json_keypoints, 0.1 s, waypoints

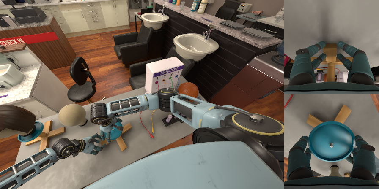R 347 69 130, 0 0 -100, -71 71 0, 112, tips 19 -65 131, 19 64 132, -19 66 131, -19 -64 131. L 328 178 26, 7 -43 -90, 98 18 -1, 28, tips 18 22 131, 19 -22 131, -19 -22 131, -19 23 131. Base. Camera 120 -27 710, 55 -23 -80, -38 -92 0
{"right": {"points": [347.1, 69.6, 249.7, 393.4, 22.6, 129.7, 300.3, 115.7, 129.6], "thumb": [18.9, -65.1, 131.2], "index": [18.6, 64.3, 131.5], "middle": [-18.6, 65.6, 131.1], "ring": [-18.6, -64.2, 131.4]}, "left": {"points": [319.1, 229.6, 133.6, 351.3, 181.9, 25.6, 304.0, 173.2, 26.0], "thumb": [18.5, 22.2, 131.2], "index": [18.6, -22.2, 131.1], "middle": [-18.6, -22.5, 131.0], "ring": [-18.6, 22.5, 131.2]}, "base": [0.0, 0.0, 0.000]}

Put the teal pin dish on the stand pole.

{"right": {"points": [346.2, 70.0, 255.9, 393.3, 22.6, 136.4, 300.2, 115.7, 135.3], "thumb": [18.8, -64.6, 131.4], "index": [18.6, 63.7, 131.8], "middle": [-18.6, 64.9, 131.4], "ring": [-18.6, -63.7, 131.6]}, "left": {"points": [318.8, 228.4, 127.5, 351.9, 182.5, 18.9, 303.9, 174.1, 18.8], "thumb": [18.5, 22.4, 131.3], "index": [18.6, -22.5, 131.2], "middle": [-18.6, -30.8, 133.9], "ring": [-18.6, 22.8, 131.1]}, "base": [-0.3, -0.2, 0.000]}
